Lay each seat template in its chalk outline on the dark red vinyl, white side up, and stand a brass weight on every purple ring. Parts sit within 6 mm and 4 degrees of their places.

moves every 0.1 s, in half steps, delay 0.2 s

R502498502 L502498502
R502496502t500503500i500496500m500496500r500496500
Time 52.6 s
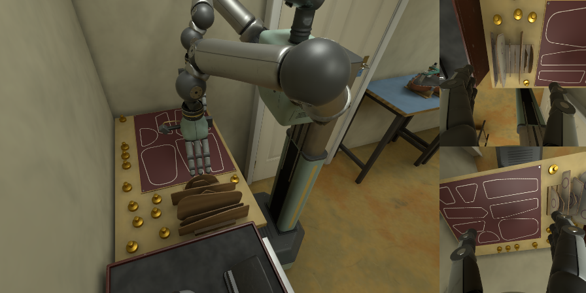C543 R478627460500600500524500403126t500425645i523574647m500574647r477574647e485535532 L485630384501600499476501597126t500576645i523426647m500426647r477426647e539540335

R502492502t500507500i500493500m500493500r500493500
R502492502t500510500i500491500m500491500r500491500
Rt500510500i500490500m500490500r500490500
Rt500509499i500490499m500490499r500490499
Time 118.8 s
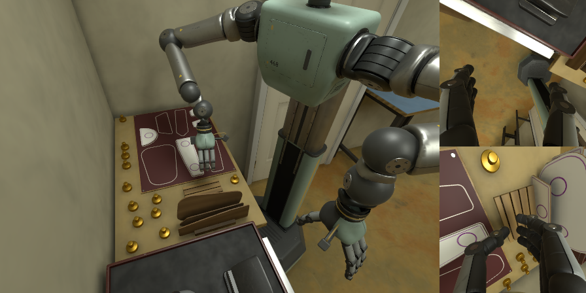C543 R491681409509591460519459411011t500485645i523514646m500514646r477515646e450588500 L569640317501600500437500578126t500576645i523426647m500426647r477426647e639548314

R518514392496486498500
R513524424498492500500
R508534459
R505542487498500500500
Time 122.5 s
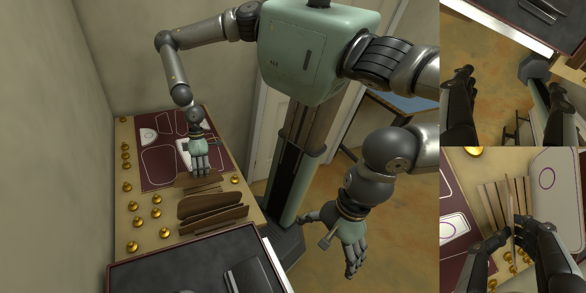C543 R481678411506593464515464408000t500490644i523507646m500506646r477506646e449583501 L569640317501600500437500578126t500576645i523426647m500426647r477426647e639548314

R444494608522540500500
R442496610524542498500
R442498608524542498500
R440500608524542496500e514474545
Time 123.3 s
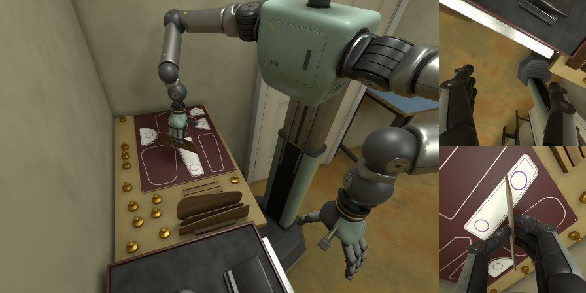C543 R456677459499600497456497410000t500490644i523507646m500506646r477506646e456572527 L569640317501600500437500578126t500576645i523426647m500426647r477426647e639548314

R440508608521544486500
R440510610519544484500
R438512608516544482500t500511495i500494497m500494498r500495498
R438516610516544482500
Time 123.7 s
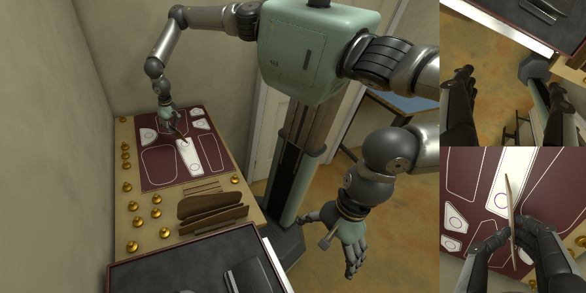C543 R443679483511599510429515431000t500490644i523507646m500506646r477506646e460570533 L569640317501600500437500578126t500576645i523426647m500426647r477426647e639548314

R440520608514542483500
R442528608512540481500
R446536604510536483500e473522446
R456546583507524489500e470526437
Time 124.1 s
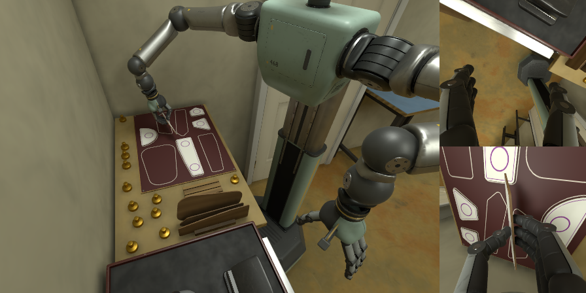C543 R430683506530595514415533459000t500490644i523506646m500506646r477506646e458572530 L569640317501600500437500578126t500576645i523426647m500426647r477426647e639548314

R463548556504512496500
R479544528
R489534507
R494518499
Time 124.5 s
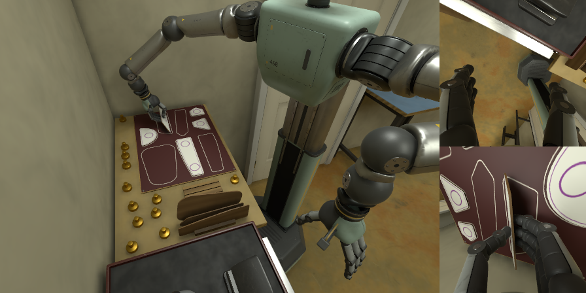C543 R423693519537592512413539471000t500490644i523507646m500506646r477506646e453580518 L569640317501600500437500578126t500576645i523426647m500426647r477426647e639548314

hold
hold
Rt500510496m500493497
R500502502t500505498i500497499m500496499r500497499
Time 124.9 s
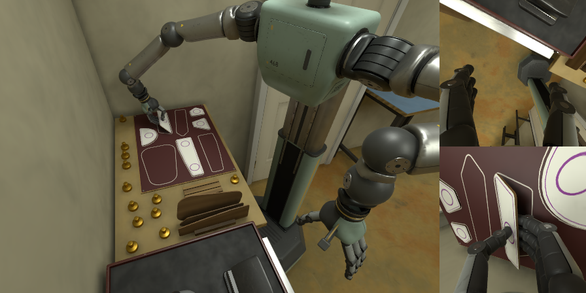C543 R422696519537592513413539471000t500491644i523507646m500507647r477507647e453582515 L569640317501600500437500578126t500576645i523426647m500426647r477426647e639548314

R496506500500502502500t500499500i500500501m500500501r500500501
R496510498500500502500i500501500m500501500r500501500
R496510498t500499500
R498508500t500499500i500500499m500500499r500500499
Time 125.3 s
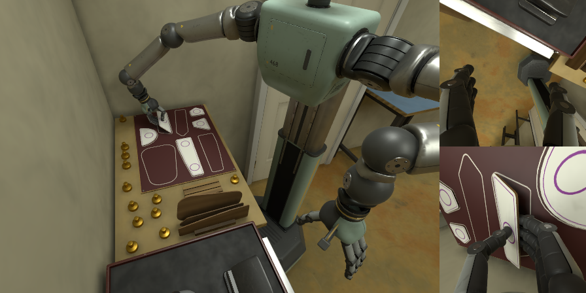C543 R421697519536592513412538471002t500489644i523509647m500509648r477509648e453583513 L569640317501600500437500578126t500576645i523426647m500426647r477426647e639548314

R500508500t500498500i500501499m500501499r500501499
R504506500t500494500i500504499m500505499r500505499
R506504501t500489501i500508499m500510499r500510499
R506502503t500488501i500509499m500510498r500510498
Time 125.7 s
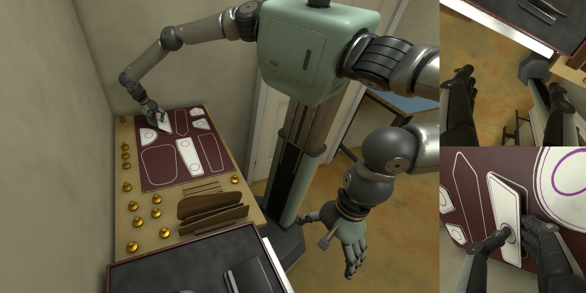C543 R420699518536592513412538471007t500487644i523512647m500512647r477512647e452585511 L569640317501600500437500578126t500576645i523426647m500426647r477426647e639548314

R508498503t500493501i500505500m500505500r500505500
Rt500499500i500501500m500501500r500501500
R504496502t500502500i500499501m500499501r500499501
R498496500
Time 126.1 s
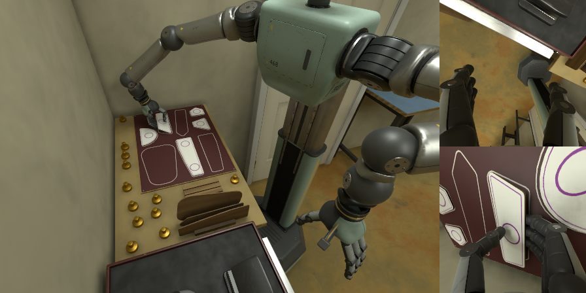C543 R421699519536592513412538471024t500478645i523519646m500520646r477520646e453585513 L569640317501600500437500578126t500576645i523426647m500426647r477426647e639548314

R492496497m500499500r500499500
R487498495t500501500
R485496493
R487488495
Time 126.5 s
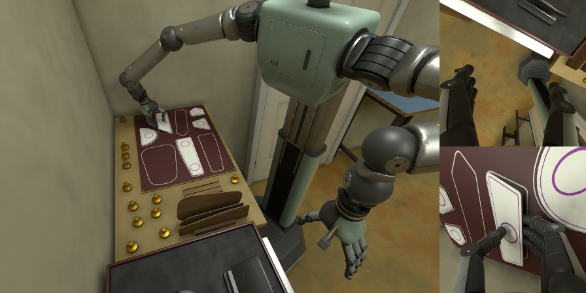C543 R419699518536593512412538471021t500480645i523518647m500519647r477519647e452586510 L569640317501600500437500578126t500576645i523426647m500426647r477426647e639548314

R489478495
R496466498
R500460500
R500472500
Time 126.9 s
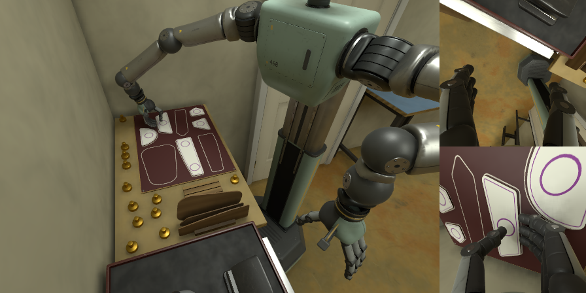C543 R416695517536593513412538471021t500480645i523518647m500518646r477518647e451584508 L569640317501600500437500578126t500576645i523426647m500426647r477426647e639548314

R502488500
hold
hold
R507470491498496502500t500501500i500498500m500499500r500498500
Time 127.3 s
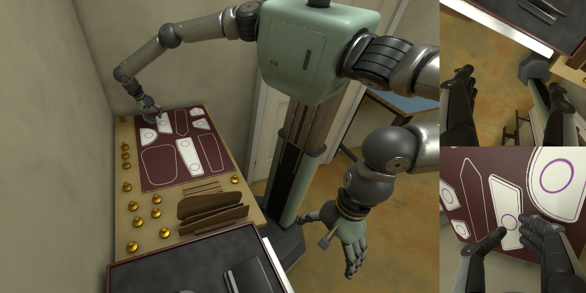C543 R416691517536593513412538471021t500480645i523518647m500518646r477518647e451582510 L569640317501600500437500578126t500576645i523426647m500426647r477426647e639548314

R514442483498492504500t500502500i500499500
R527430463499486506500t500503499i500498499m500498499
R537432444497478506500t500501500i500498500m500499500e515448553
R543434428495472509500i500499500e518448544
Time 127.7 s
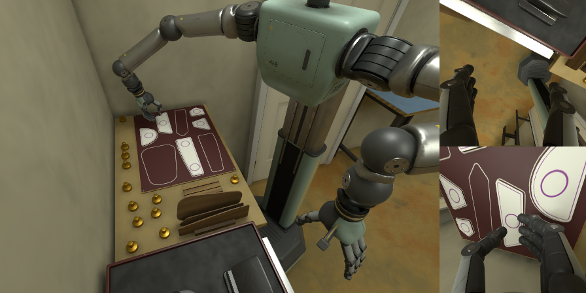C543 R419682513533593514413535465018t500482645i523517647m500517646r477517646e453573521 L569640317501600500437500578126t500576645i523426647m500426647r477426647e639548314

R554442410493468511500t500504499i500498499m500499500r500498499e515460535
R561452400491464513500t500500501i500499500r500499500e508476521
R564458395491460511500t500499500m500501500r500500501
R564464395489460511500t500504499i500498500m500498500r500498500
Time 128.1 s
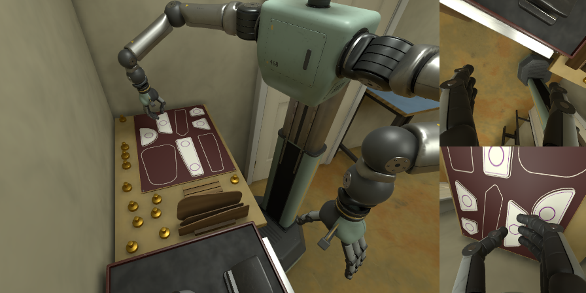C543 R428670495521597516422526444016t500483644i523515646m500517646r477516646e457565529 L569640317501600500437500578126t500576645i523426647m500426647r477426647e638548314

R564470393487462511500t500501500i500499500m500499500r500499500
R566474391487462509500m500501500
R564478393487460507500t500504498i500497499m500498499r500497499e473492452
R562480396487460507500t500500501i500500501m500499500r500499500
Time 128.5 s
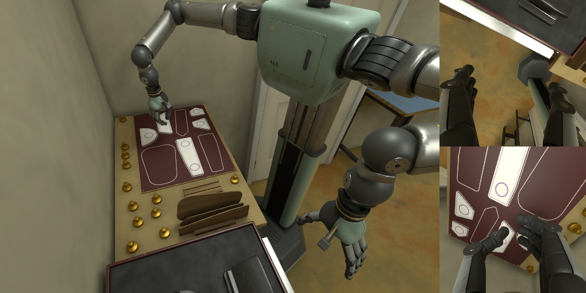C543 R441664471508599512440515421014t500484644i523514646m500516646r477515647e455563526 L569640317501600500437500578126t500576645i523426647m500426647r477426647e638548314

R564482393485462507500t500501500i500500501m500500501
R564486393484462506500t500504499i500498499m500498500r500498499
R562488396484462504500t500499500i500500499m500499500r500500501
R564490393484462504500t500498501i500501500e476498418
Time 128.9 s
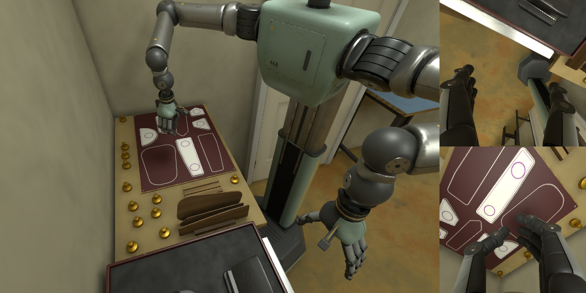C543 R454660448500600503465503406012t500486644i523513647m500515646r477514646e449563513 L569640317501600500437500578126t500576645i523426647m500426647r477426647e639548314

R564492393484464502500r500501500
R562494394486464501500
R560496394486464499500
R560498396484466500500
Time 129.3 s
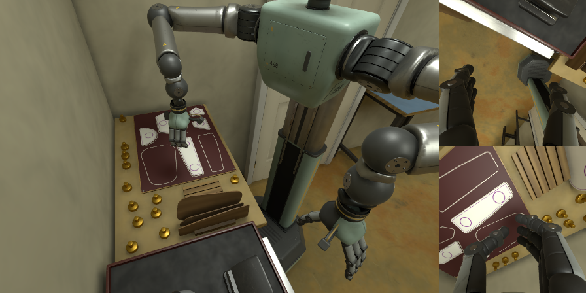C543 R467659423499600492493492401012t500485645i523514646m500515646r477514646e445563494 L569640317501600500437500578126t500576645i523426647m500426647r477426647e639549314

R560500396484468500500e503510409
R562502396486470497500e509510405
R560506394488472497500e513520408
R560510394490476497500e521534408
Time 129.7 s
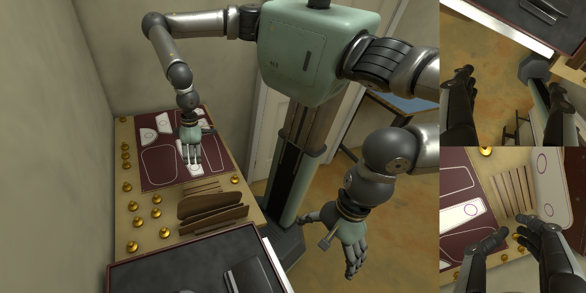C543 R481659399503598482517482403013t500484645i523514647m500515646r477514646e445565474 L569640317501600500437500578126t500576645i523426647m500426647r477426647e639548314

R559514398492482499500e527532407
R548524417494488499500e528522419
R531538449
R514546479
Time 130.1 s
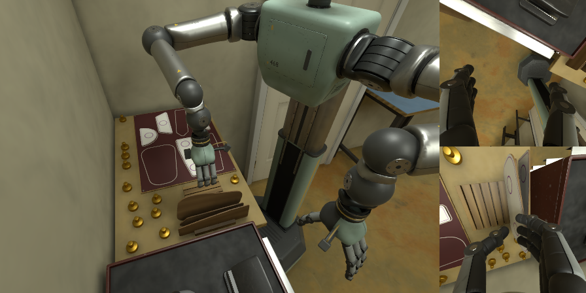C543 R493663377508597477531476408013t500484645i523514647m500515646r477514646e451571454 L569641316501600500437500578126t500576645i523426647m500426647r477426647e639548314

R504544498
R498534504
hold
hold
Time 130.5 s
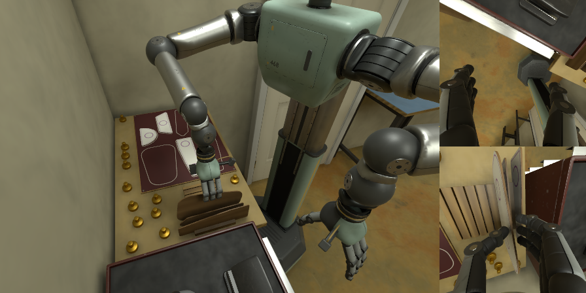C543 R495673374508597477531476408013t500484645i523514647m500515646r477514646e453577451 L569640317501600500437500578126t500576645i523426647m500426647r477426647e639548314

R502498502
hold
hold
R498498504
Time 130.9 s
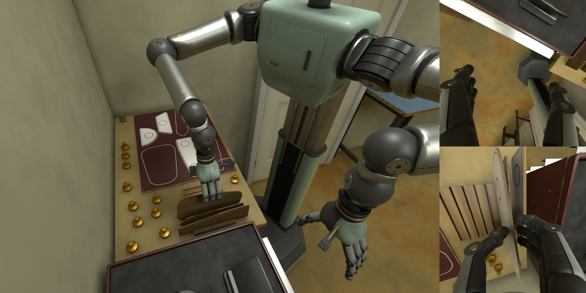C543 R495673374508597477531476408013t500484645i523514647m500515646r477514646e453578451 L569640316501600500437500578126t500576645i523426647m500426647r477426647e639548314

R497498506
hold
hold
hold
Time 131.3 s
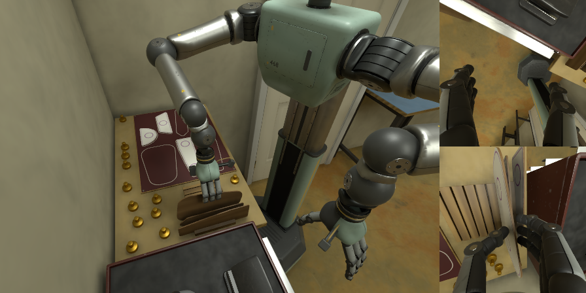C543 R494673374508597477531475408013t500484645i523514647m500515646r477514646e453578451 L569640317501600500437500578126t500576645i523426647m500426647r477426647e639548314

Rt500504500i500497500m500497500r500498500
R500498504t500505500i500495500m500496500r500496500
Rt500505500i500495500m500496500
Rt500505500i500495500m500496500r500496500
Rt500505500i500495500m500496500r500496500
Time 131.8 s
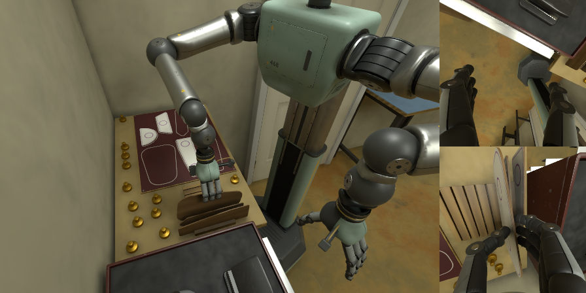C543 R494673374508597477531475408006t500488645i523510647m500511646r477511646e453578451 L569640317501600500437500578126t500576645i523426647m500426647r477426647e639548314

Rt500501500i500495500m500496500r500496500
Ri500500499m500495500r500501500
Rt500505498i500498498m500499499r500499499
Rt500510496i500496498m500498499r500497499
Rt500514493i500493497m500496497r500494497
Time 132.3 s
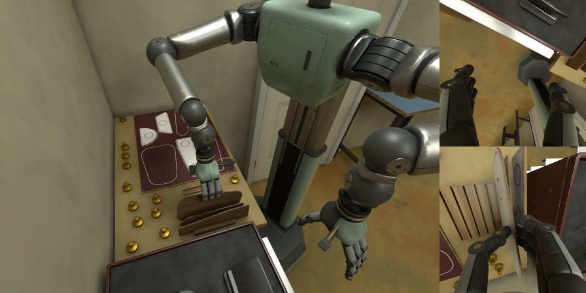C543 R494673374508597477531476408001t500490645i523508647m500508647r477509646e453577451 L569640317501600500437500578126t500576645i523426647m500426647r477426647e639548314

R500482502t500514493i500492497m500494497
R500454502t500513494r500494498
R484436522500504502500
R457434552504512502500
R435450579510526501500e474458563
